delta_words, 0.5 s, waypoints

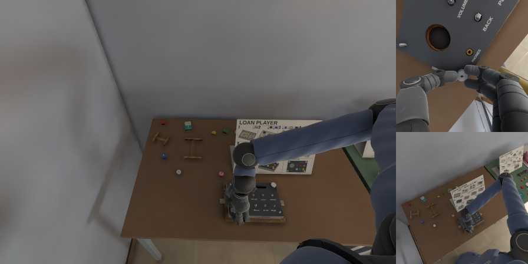R 155 864 316, 0 100 0, 41 0 -91, 11, tips 0 -19 158, 15 13 161, -15 16 160. Base. Camera 923, 0 74 67, 100 0 0

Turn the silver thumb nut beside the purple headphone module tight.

R left 1 cw 55 close 11t500515491i500488492m500484492 B500500500
